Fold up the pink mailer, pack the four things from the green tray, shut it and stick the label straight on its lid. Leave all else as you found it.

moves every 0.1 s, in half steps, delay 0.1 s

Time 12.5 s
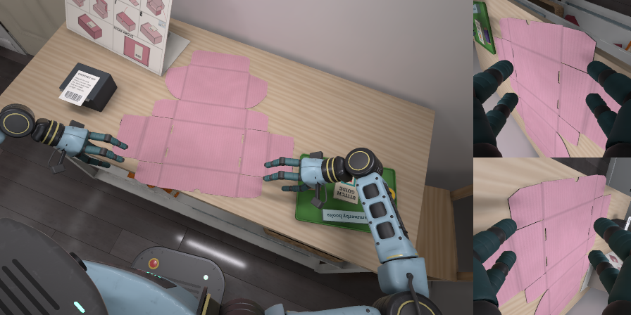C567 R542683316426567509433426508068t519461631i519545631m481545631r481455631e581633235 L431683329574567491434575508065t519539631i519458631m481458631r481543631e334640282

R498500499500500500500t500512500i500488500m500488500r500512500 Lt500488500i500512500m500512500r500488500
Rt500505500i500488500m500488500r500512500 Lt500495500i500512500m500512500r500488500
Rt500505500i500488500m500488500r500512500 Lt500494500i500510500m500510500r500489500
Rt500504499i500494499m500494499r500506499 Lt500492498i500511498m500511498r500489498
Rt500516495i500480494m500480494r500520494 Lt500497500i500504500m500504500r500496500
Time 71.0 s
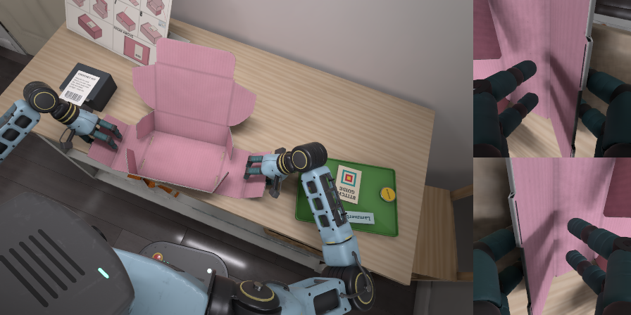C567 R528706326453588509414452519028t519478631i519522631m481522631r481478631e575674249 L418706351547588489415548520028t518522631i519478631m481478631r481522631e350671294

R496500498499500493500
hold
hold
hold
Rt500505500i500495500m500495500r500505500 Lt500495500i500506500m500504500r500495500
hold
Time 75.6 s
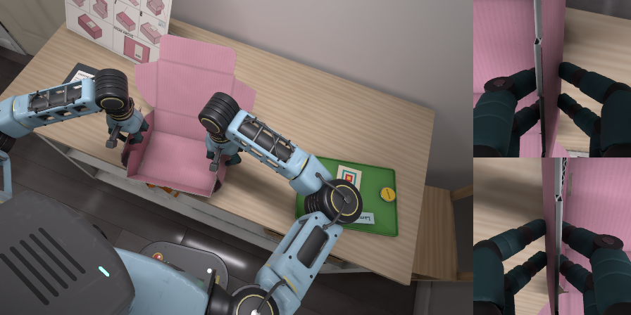C567 R507686331507600498403507521000t519489629i519503629m481503629r481489629e563646287 L439686346493600502403493522000t518512629i519498630m481498628r481512630e371648324

R565532484509500540500 L437532513491502460500
R557538484510500546500 L443536511490502454500
R545532487509500539500 L453532508491500461500t500492497i500521486m500513492
R529522492507500526500 L470520505495500475500
hold
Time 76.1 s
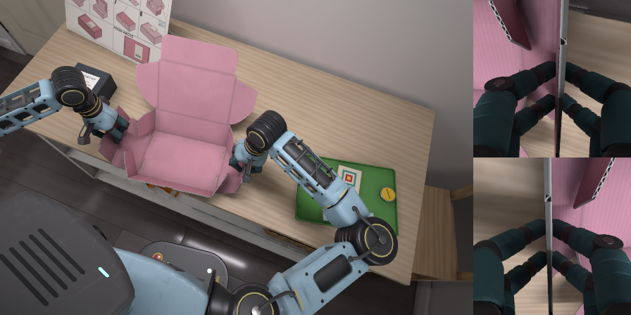C567 R519693328482598503404481521000t519489629i519503629m481502629r481489629e578648268 L427693349519598495404519522000t518512629i519498630m481498628r481512630e353649310

Rt500509497i500483489m500481488r500517492 Li500522485
R501500498500500500500
hold
hold
hold
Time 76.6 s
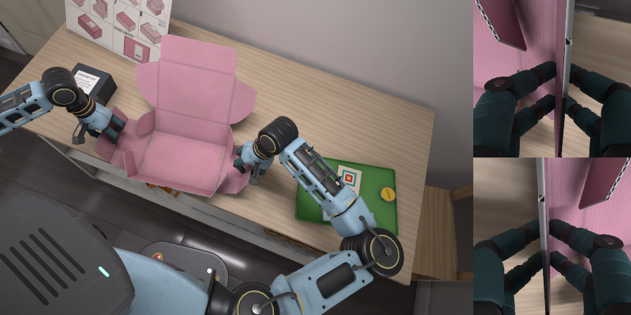C567 R521694328476597505405476521000t519489629i519502629m481502629r481489629e579649264 L425694349524597495405524521000t518512629i519499630m481498628r481512630e350649308

L502500496500502500500
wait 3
Rt500507497i500487492m500486491r500513494 Lt500494498i500517490m500510495r500486494
Rt500502499i500495497m500495497r500505498 Lt500498499i500506497m500503498r500495498
Rt500499500i500501500m500501500r500499500 Lt500501500i500499500m500499500r500501500
Rt500497500i500503500m500503500r500497500 Lt500503500i500497500m500497500r500503500
Rt500495500i500505500m500505500r500495500 Lt500505500i500495500m500495500r500505500
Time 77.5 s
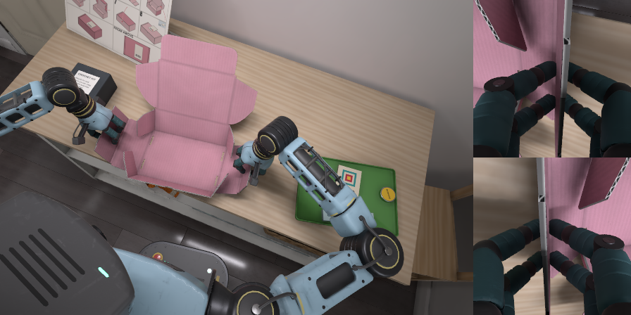C567 R521694328476597505405476521000t519488629i519503629m481503629r481488630e579649264 L426694349524597494405524521000t518513629i519498630m481497628r481513630e351649308

Rt500484501i500522501m500522501r500485501 Lt500515501i500476500m500478502r500514500
Rt500486501 Lm500480502
Rt500492501i500516501m500517501r500491501 Lt500507501i500482500m500483502r500508500
Lm500492501r500503501
Li500498500m500496501
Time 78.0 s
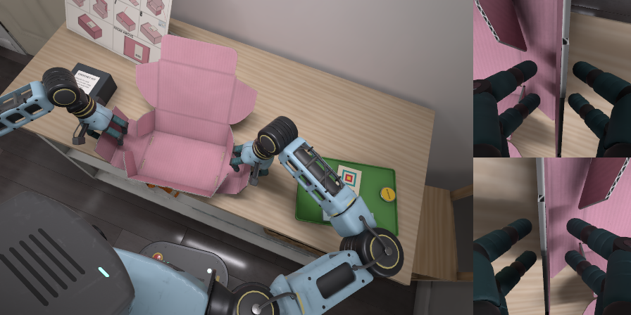C567 R521694328476597505405476521034t519473630i519523630m481523631r481474631e579649264 L426694349524597494405524522035t518527630i519476631m481478630r481526630e351649308

R501494498i500502500 L499496497
R506476496 L494476499
R512454495 L487454500
R516438495 L481436502
R517430493499500497500 L481430502501500503500
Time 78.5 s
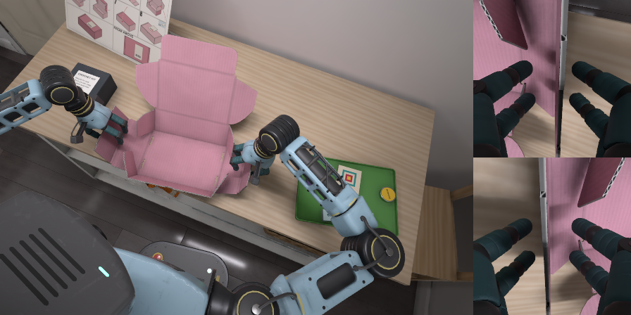C567 R521691328476597505405476521036t519474631i519526631m481526631r481474631e579648264 L425691349524597494405524522035t518526631i519474631m481475631r481526631e350648308

R512424495498500495500 L488426501502500505500
R501424498497500492500 L501426498502500510500
R462438508496500482500 L539438491503500520500
R426460514494500472500 L574458484506500528500
R402492511492498467500 L598490489510500532500
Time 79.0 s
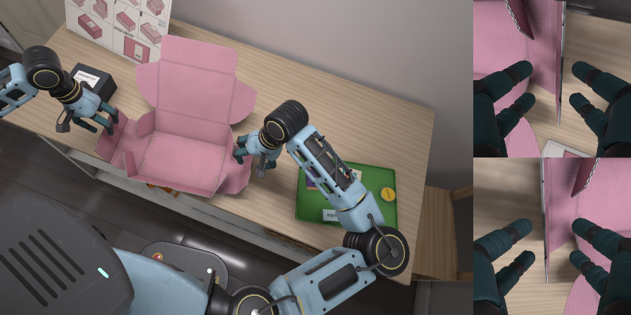C567 R523677327481598504404480521036t519474631i519526631m481526631r481474631e578643267 L424677349519598496404520522035t518526631i519474631m481474631r481526631e352644311

R403520500492500467500e428482596 L598518505516500531500e598486573
R431552476496500478500e461490550 L570550529519498519500e571496545
R463570458e494504508 L541566548521498506500e533502519
R487560460 L515556541516500499500e507512504
L505534525e498508499
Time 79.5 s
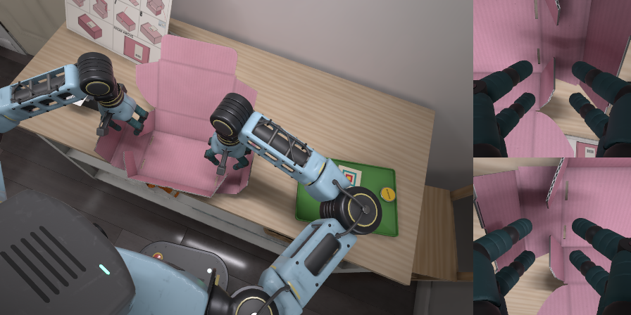C567 R507681327500600499402500521036t519474631i519526631m481526631r481474631e568641283 L440681352501600505402500522035t518526631i519474631m481474631r481526631e369643323

Le496506498
R500502496 L498504504503500499500
hold
hold
hold
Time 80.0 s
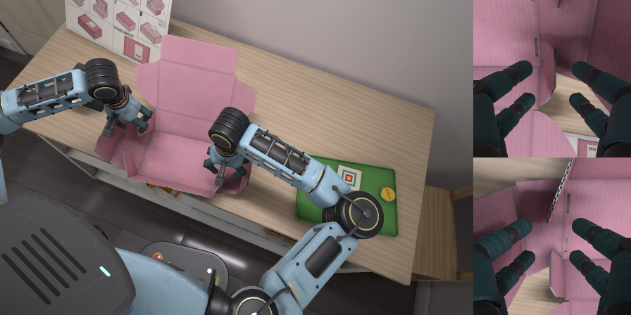C567 R507686323500600499402500521036t519474631i519526631m481526631r481474631e569643281 L440685356502600509403500522035t518526631i519474631m481474631r481526631e369645323

R499514497t500504500i500496500m500496500r500505500 L503514499t500496500i500504500m500505500r500494499
R498528495 L504528502
R498542495t500504500m500495500 L506542501i500504500
R497544496t500504500i500496500m500496500r500504500 L504544500t500496500i500504500m500505500r500495500
R497544496t500504500i500496500m500496500r500504500 L504542497i500504500m500505500r500496500
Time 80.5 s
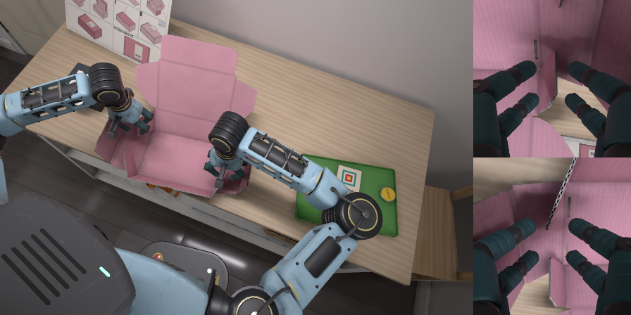C567 R506690323500600499402500521029t519478631i519523630m481522631r481478631e569644281 L441690356502600509403500522028t518522631i519478631m481479631r481521631e369646323

R497540496500498500500t500504500m500496500r500504500 L502540496t500496500i500504500m500505500r500496500
R496534498t500504500i500496500m500496500r500504500 L504534497t500496500i500504500m500505500r500496500
R496528498t500504500m500496500r500504500 L501528498i500504500m500505500r500496500
Rt500504500i500496500m500496500r500504500 L501518498t500496500i500504500m500505500r500496500
Rt500504500m500501500r500504500 Lt500496500i500504500m500505500r500496500
